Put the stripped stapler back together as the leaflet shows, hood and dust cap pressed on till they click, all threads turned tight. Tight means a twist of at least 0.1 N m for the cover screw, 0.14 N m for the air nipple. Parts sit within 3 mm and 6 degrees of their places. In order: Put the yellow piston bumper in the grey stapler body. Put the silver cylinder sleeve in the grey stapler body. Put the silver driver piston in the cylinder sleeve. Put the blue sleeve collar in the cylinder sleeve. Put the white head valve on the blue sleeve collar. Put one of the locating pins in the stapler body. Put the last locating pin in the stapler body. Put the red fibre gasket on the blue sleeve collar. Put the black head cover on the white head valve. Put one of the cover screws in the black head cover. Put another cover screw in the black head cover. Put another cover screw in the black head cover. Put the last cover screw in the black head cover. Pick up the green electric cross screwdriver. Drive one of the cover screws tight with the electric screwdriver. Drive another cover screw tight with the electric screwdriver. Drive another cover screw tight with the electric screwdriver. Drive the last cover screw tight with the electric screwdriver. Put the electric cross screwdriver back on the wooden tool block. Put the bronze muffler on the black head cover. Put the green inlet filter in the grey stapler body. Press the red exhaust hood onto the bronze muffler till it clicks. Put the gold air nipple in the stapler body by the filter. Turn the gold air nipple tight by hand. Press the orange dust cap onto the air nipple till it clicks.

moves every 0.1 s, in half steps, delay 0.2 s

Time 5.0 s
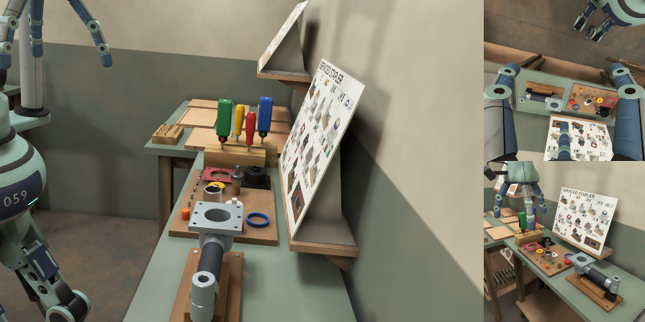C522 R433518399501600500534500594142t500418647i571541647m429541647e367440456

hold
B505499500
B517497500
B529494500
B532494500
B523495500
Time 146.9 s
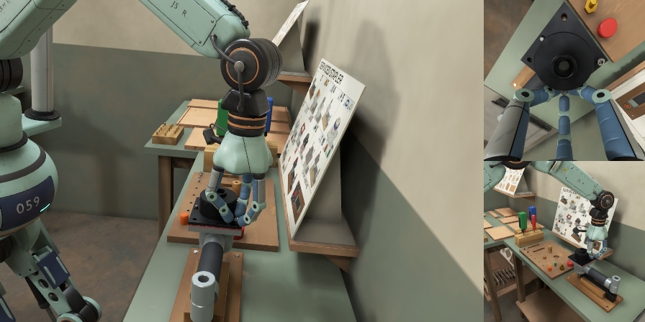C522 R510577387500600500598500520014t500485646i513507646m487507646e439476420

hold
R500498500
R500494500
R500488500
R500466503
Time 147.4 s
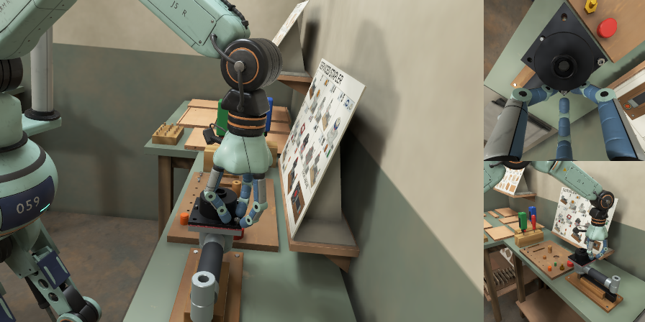C522 R510577387500600500598500520021t500482647i516509646m484509647e439476420

R499434507500502500500
R494412520500506500500
R490408538501506501500
R484420561501506501500
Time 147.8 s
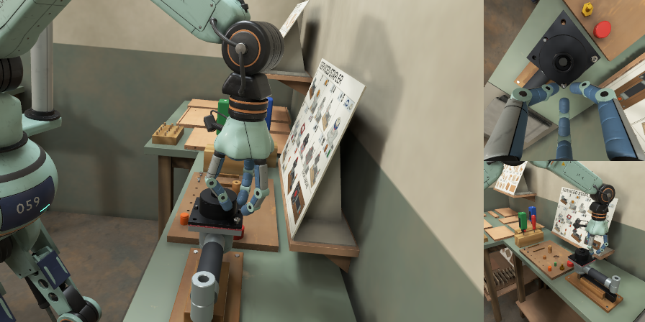C522 R510569388500600500598500520021t500482647i516509646m484509647e436473421

R478446581500506500500
R476470597500506500500
R474496605501506501500
R475516600501506501500
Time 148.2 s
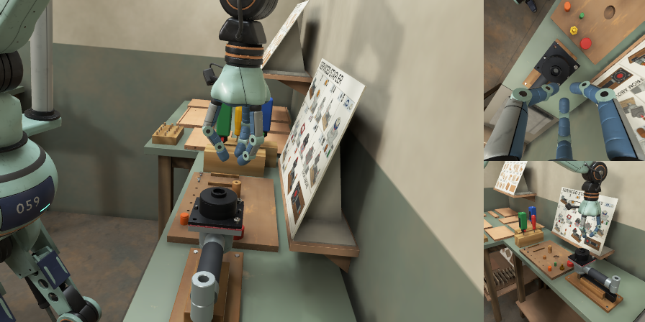C522 R507552400500600500599500515021t500482647i516509646m484509647e428463429

R475528600501506501500
R476536597501506501500i499500500
R476542597500506500500
R477546593500506500500
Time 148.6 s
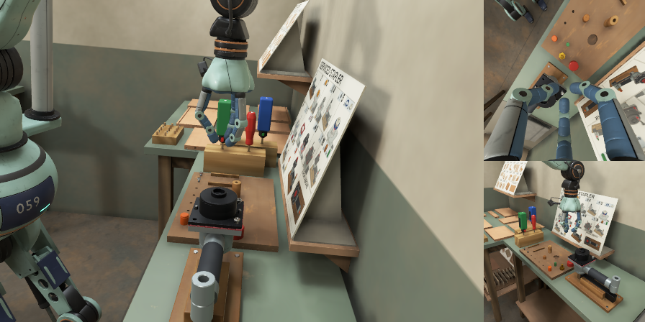C522 R501554423500600500599500510021t500482647i516509646m484509647e423456438

R476552595503506500500
R477556590503506500500
R477556588500506500500
R478558586500506500500
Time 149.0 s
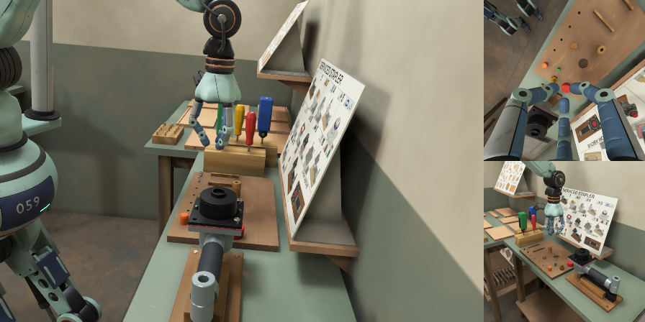C522 R496564445500600500600500505020t500482647i515509646m484509647e422455445

R480560585501504499500
R478566586503504500500
R477566585503506500500
R480568579500506500500
